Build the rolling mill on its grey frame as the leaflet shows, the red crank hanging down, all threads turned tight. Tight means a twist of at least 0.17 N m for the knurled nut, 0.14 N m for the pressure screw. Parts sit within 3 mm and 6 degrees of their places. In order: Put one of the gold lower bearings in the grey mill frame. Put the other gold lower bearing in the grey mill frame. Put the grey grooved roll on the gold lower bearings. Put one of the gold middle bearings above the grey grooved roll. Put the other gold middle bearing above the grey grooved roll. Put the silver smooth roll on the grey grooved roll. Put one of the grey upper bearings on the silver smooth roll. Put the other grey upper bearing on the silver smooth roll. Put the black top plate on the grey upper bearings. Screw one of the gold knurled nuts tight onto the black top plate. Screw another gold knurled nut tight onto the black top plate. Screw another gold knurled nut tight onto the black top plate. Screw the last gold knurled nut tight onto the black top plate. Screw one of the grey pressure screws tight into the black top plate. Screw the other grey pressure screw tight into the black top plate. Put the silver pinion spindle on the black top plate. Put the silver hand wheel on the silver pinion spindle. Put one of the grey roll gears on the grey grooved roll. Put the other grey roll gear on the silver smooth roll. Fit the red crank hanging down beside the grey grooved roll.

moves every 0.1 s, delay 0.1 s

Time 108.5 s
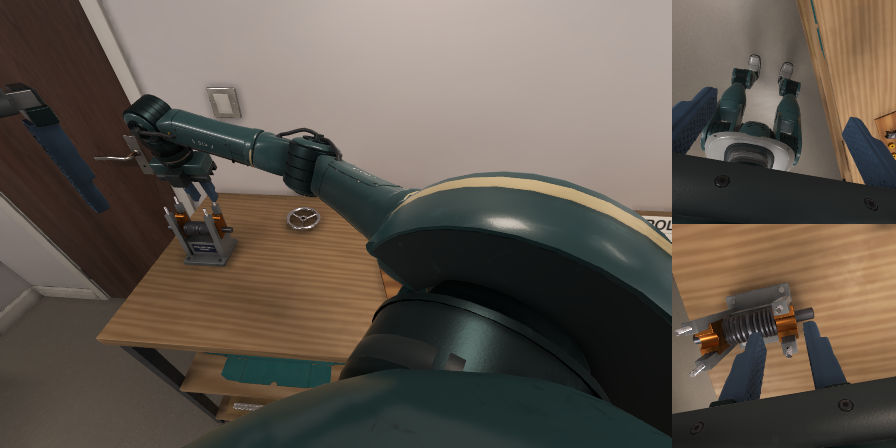C541 R416592383503597526600499493034e486551349 L434534286500600500558500581110e405491219 E446541

hold
R500500501500501500503
R505499501500502501503
R512497502500504502500
R525498506499508502500
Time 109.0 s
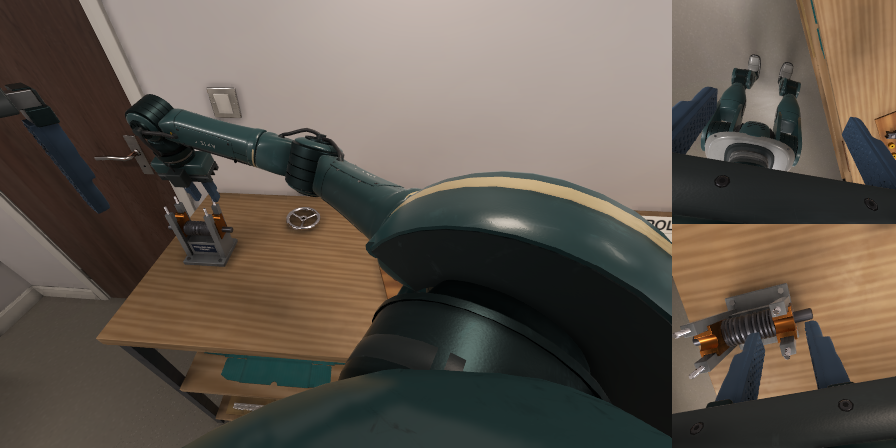C541 R418592383502597526599501490037e489552350 L434534286500600500558500581110e405491219 E446541

R537500508498512503504
R549504510497515504500
R557509512497517504503
R561513513497518504500
R561516512496519504500
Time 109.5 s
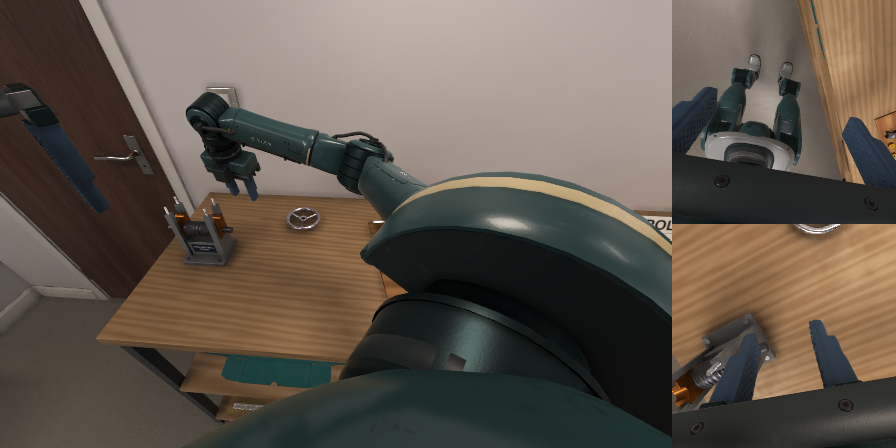C541 R445595389502598521592507462044e515557358 L434534286500600500558500581110e405491219 E446541

R561517512496519504500
R561517512497518503505
R561517512497518503500
R560517512496518503500
R560517512496518502500
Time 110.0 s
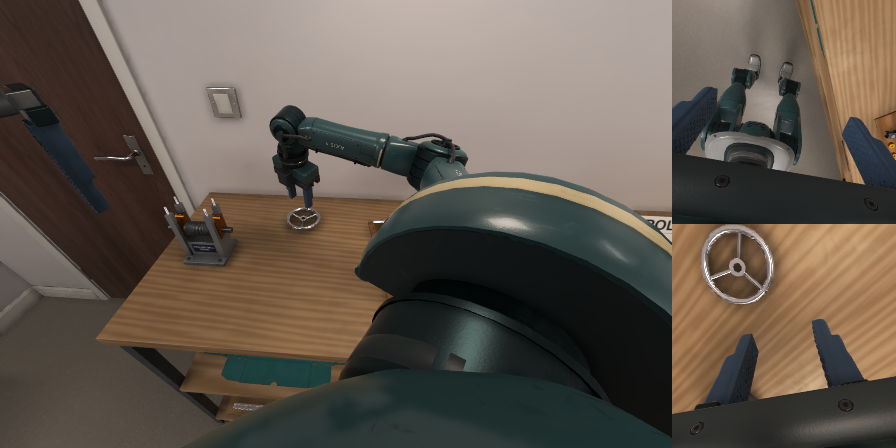C541 R479605395501599514573509432049e546555356 L434534286500600500558500581110e405491219 E446541

R560517512497518502500
R561517512497519502500
R561516512496519502503
R561517513496518502500
R560517513497518502504
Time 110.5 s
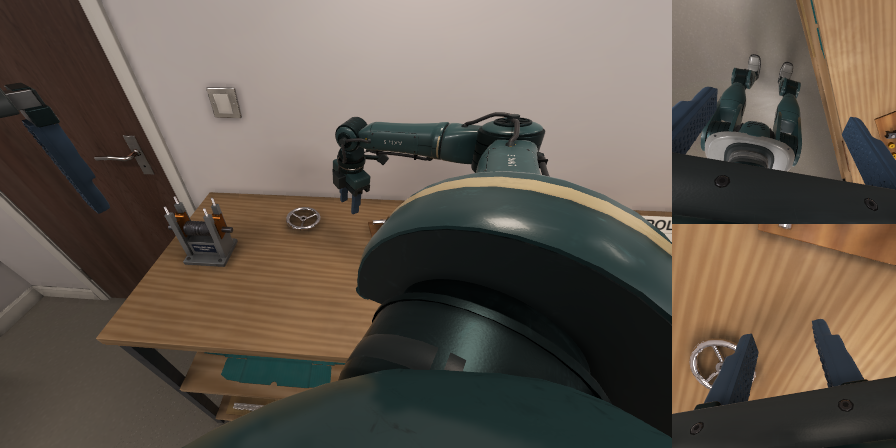C541 R512614402501600507544506411052e565542349 L434534286500600500558500581110e405491219 E446541

R560517512497519501500
R560517512497519501500
R555515511497516501500
R547512509498514500500
R534510506498510500500
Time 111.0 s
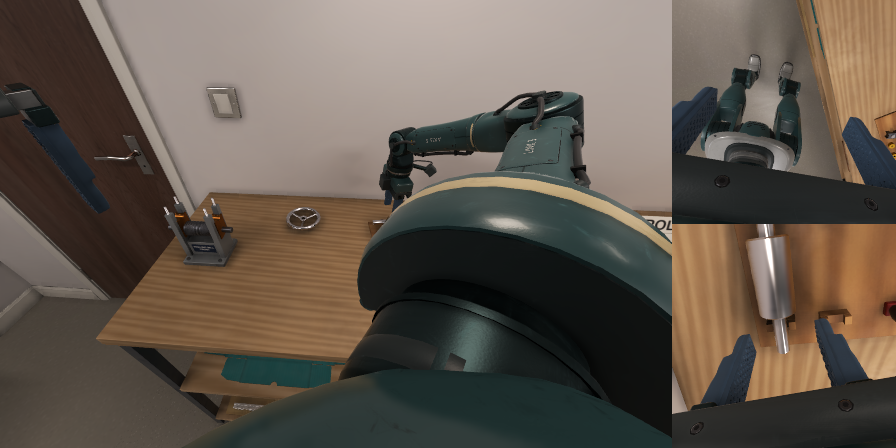C541 R542623408500600501513501401053e570535346 L434534286500600500558500581110e405491219 E446541

R522506504499506500500
R510503502499503500500
hold
hold
hold
hold
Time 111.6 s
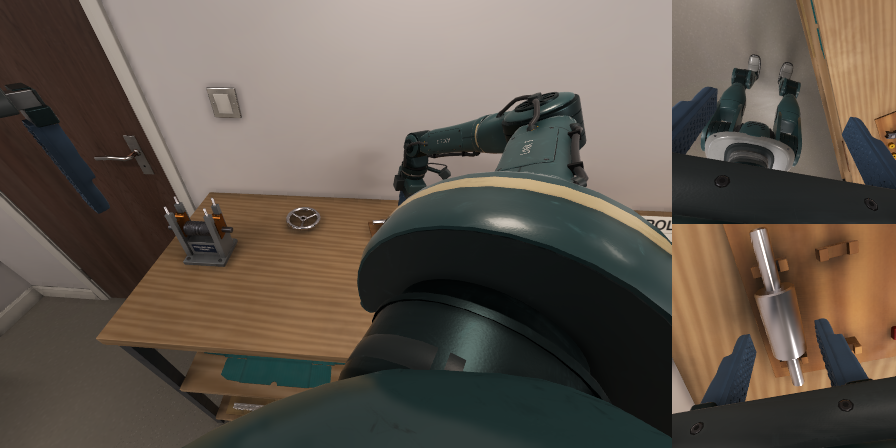C541 R548624409500600500507500400053e570535346 L434534286500600500558500581110e405491219 E446541

hold
R500502500
R500505501
R500509501
R499512501
R499515501
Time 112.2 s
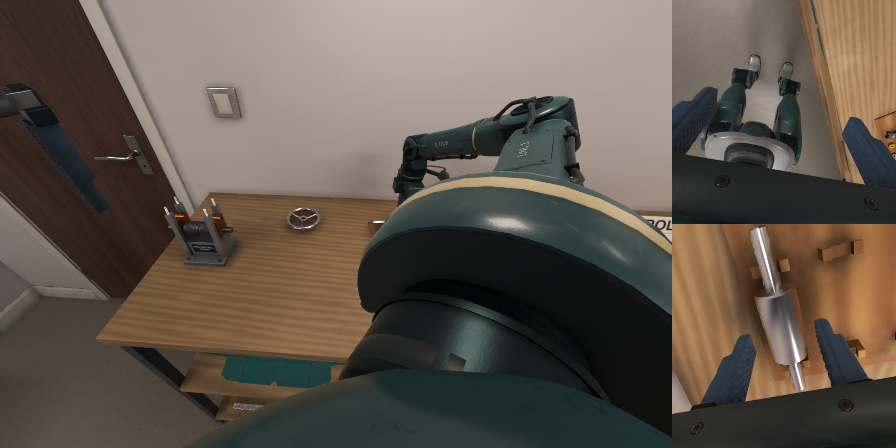C541 R548628410500600500507500400053e569538347 L434534286500600500558500581110e405491219 E446541

R500517501501500499500
R500517500
R500513500
R500509500
R500506500
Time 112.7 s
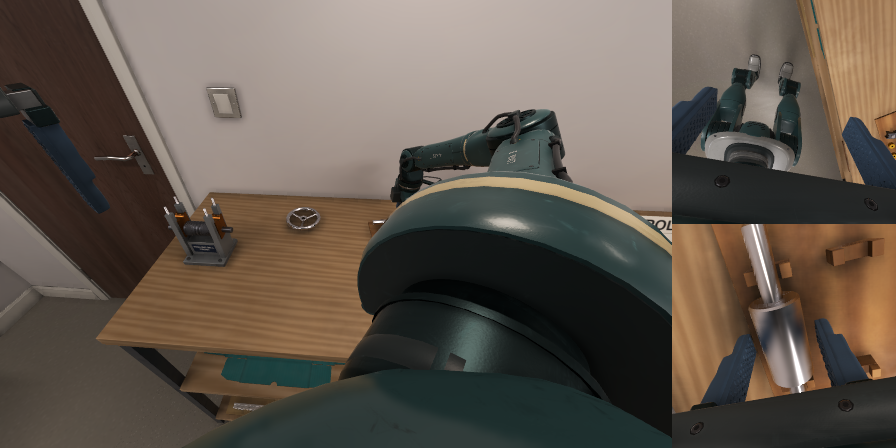C541 R548635410500600500507500400053e567542348 L434534286500600500558500581110e405491219 E446541

hold
hold
R501500500500500500471
hold
hold
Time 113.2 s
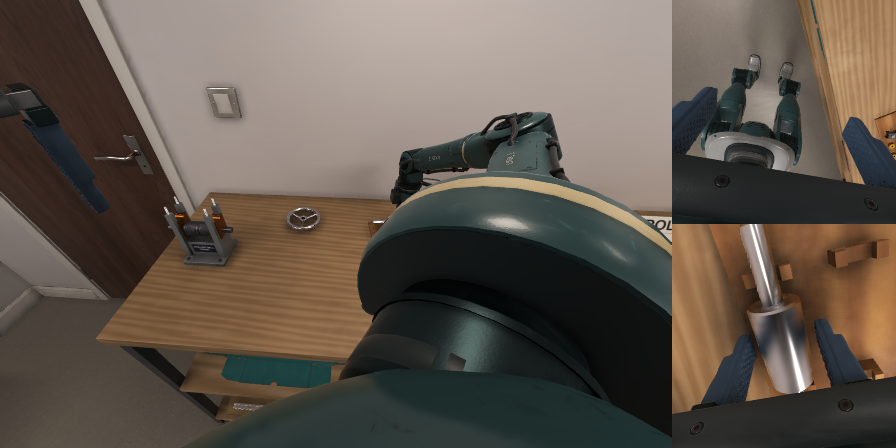C541 R548636410500600501507500400043e567542348 L434534286500600500558500581110e405491219 E446541

hold
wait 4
R500496500
R499491500
R497483500
R494475501
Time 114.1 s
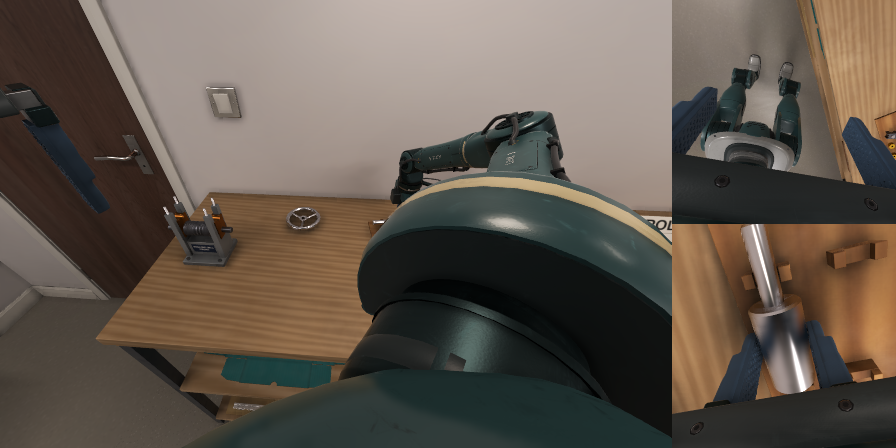C541 R548635409501600500507500400039e567541347 L434534286500600500558500581110e405491218 E446541

R484468501500501501500
R472467501
R460468502500502500500
R450470502500503500500
R444470503500503501500
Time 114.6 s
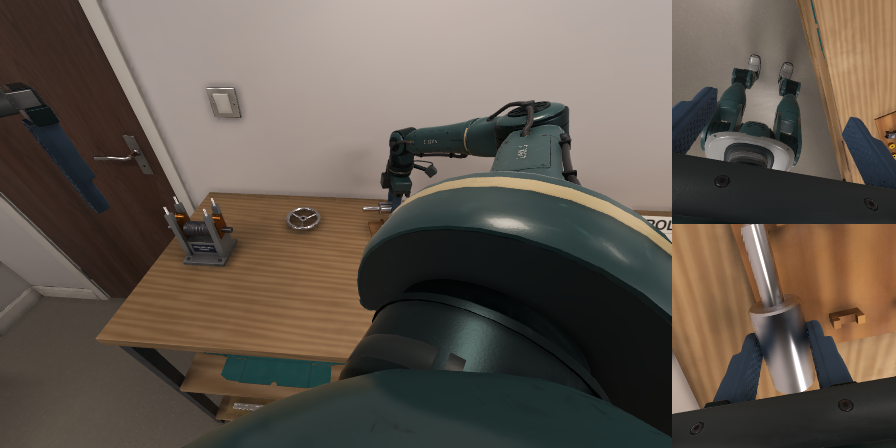C541 R534620410501600500505500400039e566541348 L434534286500600500558500581110e405491219 E446541

R443470503500502501500
R442470502500503501500
R441471502500503501500e464517514
R442471502500503501500
R442470503
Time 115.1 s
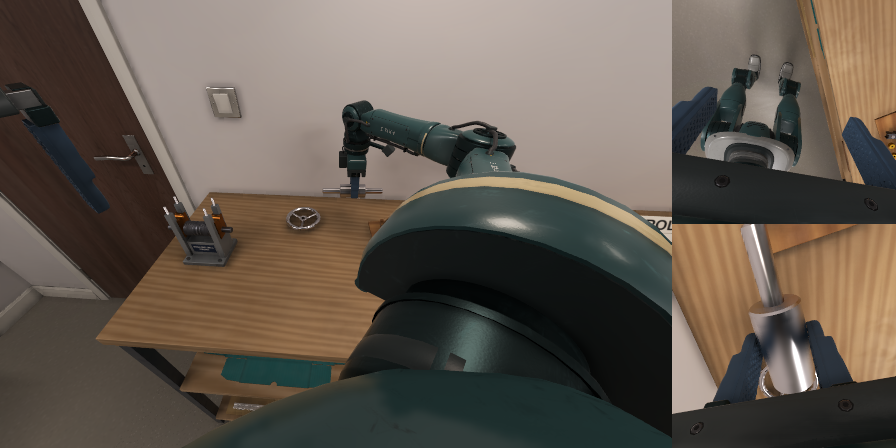C541 R503605412501600500499500400039e549552355 L434533286500600500558500581110e405491219 E446541

R442470502500502500500
R443470502500503500500
R448472502501503501500
R455476502501502501500
R468482501
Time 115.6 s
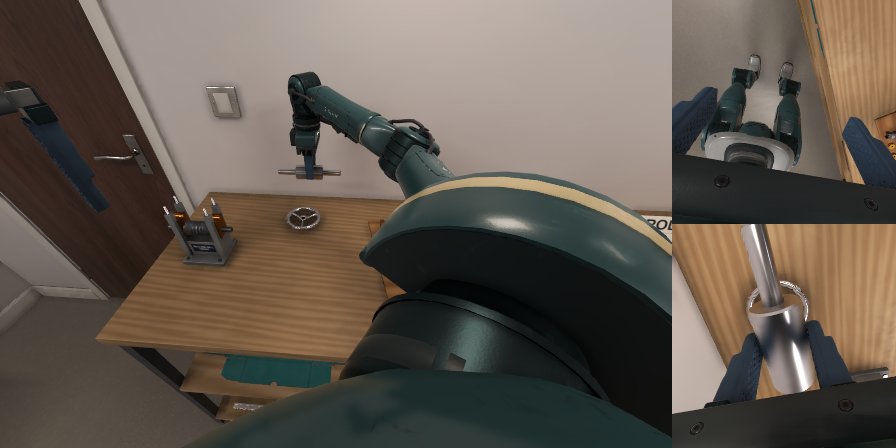C541 R473591414501600500494500400039e520550359 L434533286500600500558500581110e405491219 E446541

R480487500
R492492500500501501500
R498495499
R500497499
hold
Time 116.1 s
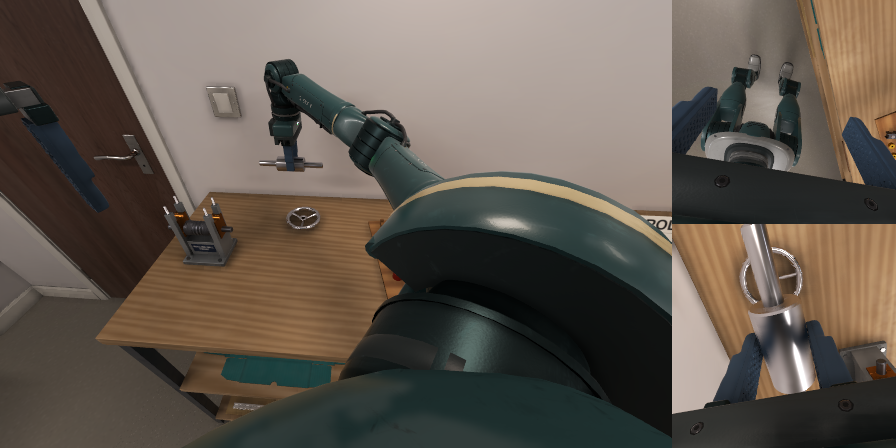C541 R465587414500600500493500400039e514548359 L434533286500600500558500581110e405491219 E446541

hold
B501503500
B503507500
B506512500
B509516501
